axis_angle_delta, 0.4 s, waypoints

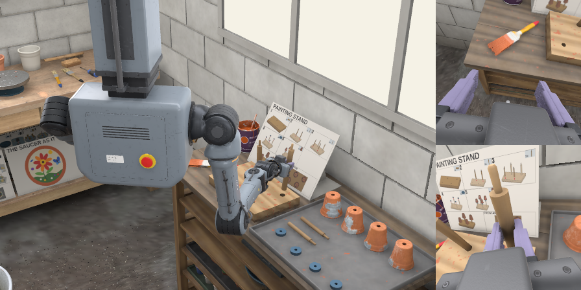R 573 -441 1055, 86 -39 -34, -44 -89 -9, 21. L 710 133 1020, 50 -58 -65, -76 -65 -1, 94. Base. Camera -1544 -476 2300, 87 13 -48, 14 -99 -1

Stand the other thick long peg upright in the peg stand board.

right position: 1.7 1.8 -3.0; rotation: -0.61 -0.25 0.75 11.1; gripper: 0.1
left position: 0.0 0.0 0.0
